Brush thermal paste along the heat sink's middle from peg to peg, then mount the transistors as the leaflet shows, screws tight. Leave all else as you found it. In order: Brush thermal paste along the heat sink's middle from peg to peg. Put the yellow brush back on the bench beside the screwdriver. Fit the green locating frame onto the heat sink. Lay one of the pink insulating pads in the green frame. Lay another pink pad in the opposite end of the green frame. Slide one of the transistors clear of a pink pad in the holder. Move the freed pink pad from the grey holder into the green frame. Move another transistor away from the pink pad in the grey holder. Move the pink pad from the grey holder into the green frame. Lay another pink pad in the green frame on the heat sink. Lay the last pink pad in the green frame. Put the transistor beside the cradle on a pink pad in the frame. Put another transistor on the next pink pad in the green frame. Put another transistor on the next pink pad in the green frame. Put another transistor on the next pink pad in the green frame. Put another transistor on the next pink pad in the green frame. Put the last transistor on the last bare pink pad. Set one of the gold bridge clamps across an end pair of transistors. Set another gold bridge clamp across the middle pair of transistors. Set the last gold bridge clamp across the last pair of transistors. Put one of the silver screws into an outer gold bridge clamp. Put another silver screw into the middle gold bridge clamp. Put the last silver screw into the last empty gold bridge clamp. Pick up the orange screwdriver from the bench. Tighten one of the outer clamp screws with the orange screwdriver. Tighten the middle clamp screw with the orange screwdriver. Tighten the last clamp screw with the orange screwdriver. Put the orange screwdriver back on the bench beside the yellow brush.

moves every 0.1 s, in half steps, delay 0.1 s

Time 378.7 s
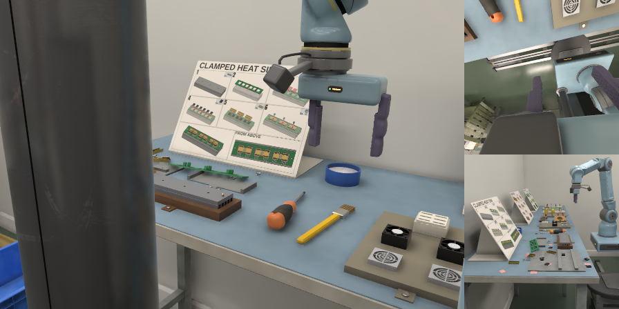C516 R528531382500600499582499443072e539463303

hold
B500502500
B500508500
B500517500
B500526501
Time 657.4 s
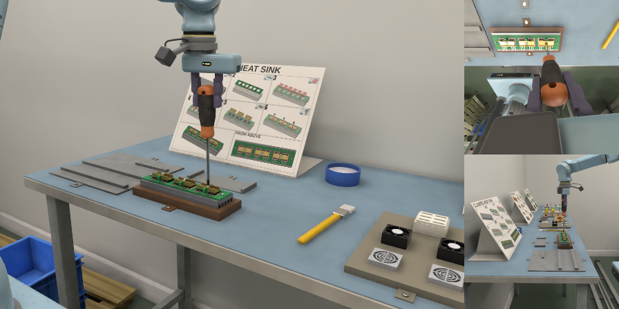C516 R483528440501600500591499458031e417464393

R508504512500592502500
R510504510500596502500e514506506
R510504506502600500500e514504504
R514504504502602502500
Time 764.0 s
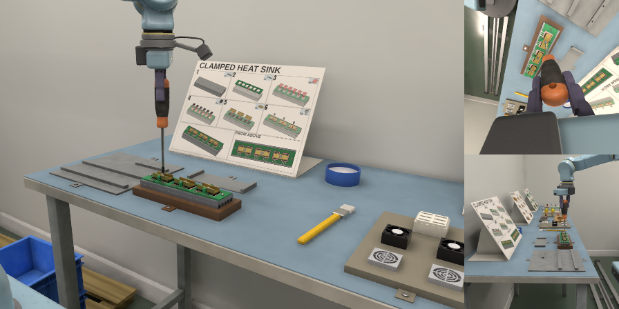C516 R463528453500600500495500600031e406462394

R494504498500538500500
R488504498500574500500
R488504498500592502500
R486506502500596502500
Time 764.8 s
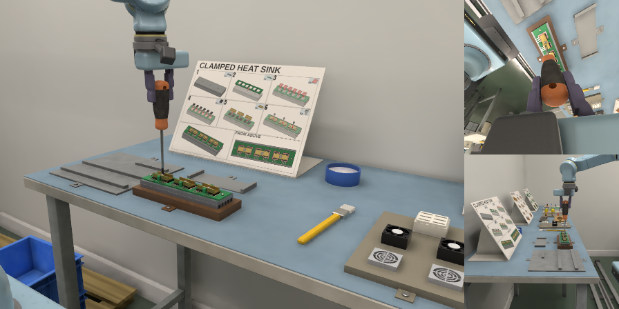C516 R459528453501600501586499551031e404462393

R494506510500594502500
R496506510500588502500
R498506506500554502500
R500506506498520502500
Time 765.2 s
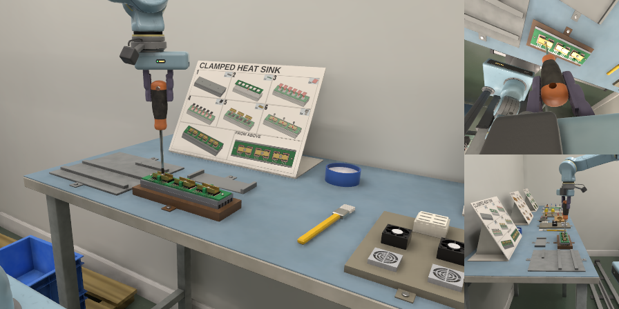C516 R458528455501600501599499488031e404462394

hold
hold
R500506506500540502500
R502506512500580502500
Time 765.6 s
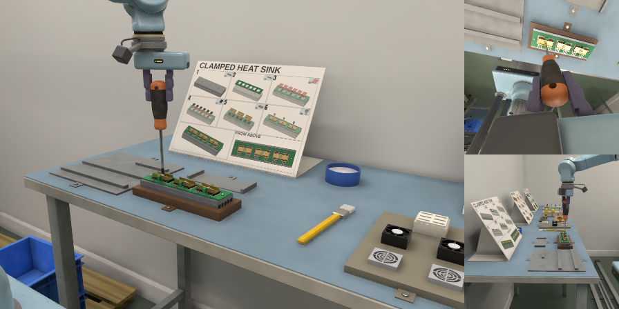C516 R458528456501600500598499480031e405462395

R502506510502592502500
R506506510502598502500
R508506508502600502500
R510506510500598502500
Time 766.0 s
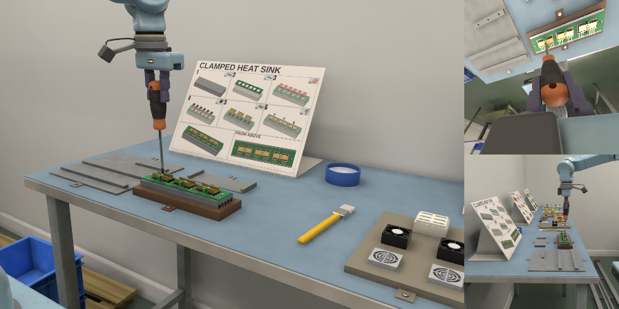C516 R459528458501600500561499421031e406463397

R512506508500598502500
R514506506500602502500
R514506500502604502500
R516506496502602502500
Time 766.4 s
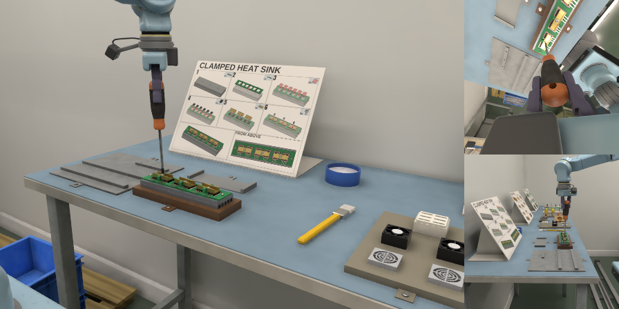C516 R461528460500600500491500400031e408463399

R514506496500602502500
R512506498498604500500
R510506494498604500500
R512506488500604502500
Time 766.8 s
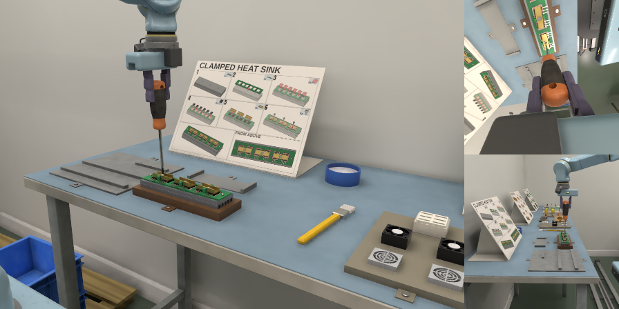C516 R464528459500600500424500435031e408463400

R510506488500602502500
R502506486500604500500
R500506490498580500500
R500506492500540500500
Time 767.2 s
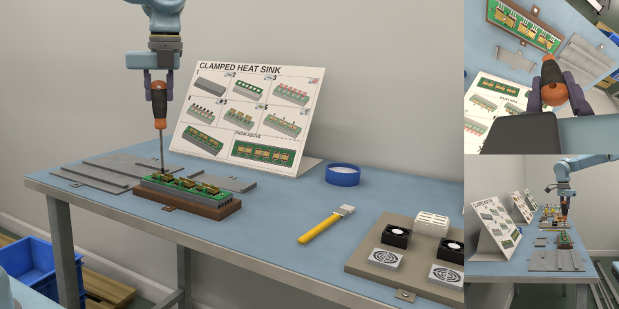C516 R465528456500600501400500506031e407463399

hold
hold
hold
R500498500
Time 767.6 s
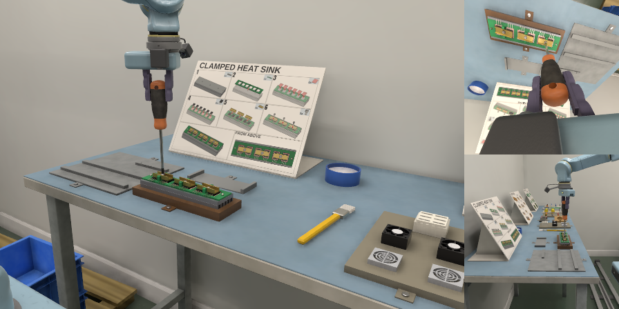C516 R465528456500600501401500515031e407463399

R498492504498494500500
R498490508498458500500
R498496512498420500500
R496500510500402500500
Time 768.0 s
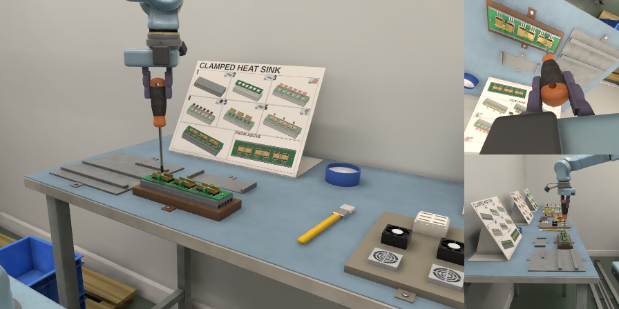C516 R465527457500600500401500484031e408463400

R492502510500398500500
R488502508500396498500
R488502506500398498500
R488500504498398500500
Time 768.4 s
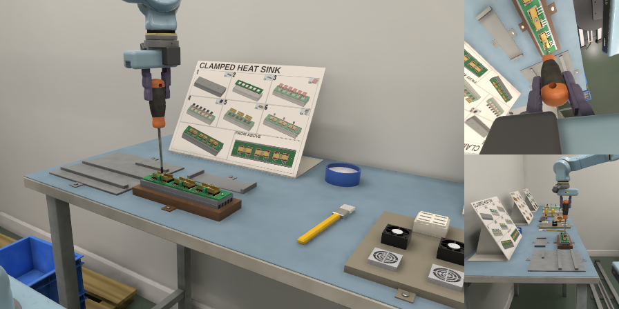C516 R462528459500600500441500419031e407463399

R488500502498398500500
R490500500500400500500
R486500496500400498500
R488500494500400498500
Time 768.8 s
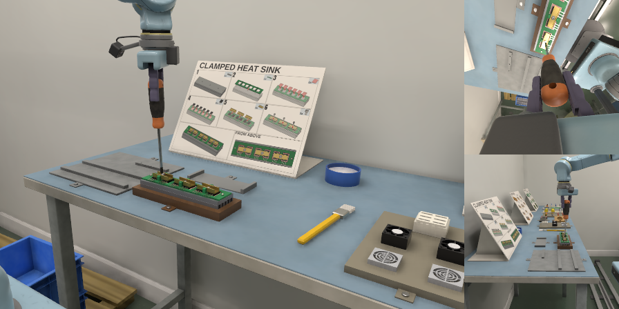C516 R460528459500600500514500401031e407463398

R492500492500402500500
R494500492498400500500
R492500490498402498500
R492500488500404498500
